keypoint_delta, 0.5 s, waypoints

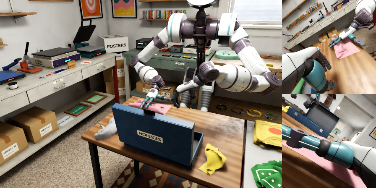R 49 693 1209, -20 90 -39, -42 -44 -80, 119, tips 154 2 40, 37 178 119, 6 186 129. L 239 534 995, 1 100 1, 95 0 -30, 40, tips 22 -28 153, 30 -88 155, 6 -89 155. Base. Camera 1456, -1 42 91, 100 2 0

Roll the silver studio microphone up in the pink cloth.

R489503479501500501501500500t500499498i501502498m500500500 L500500500495500501504500499t500501500i500500500m500500500 B500500500
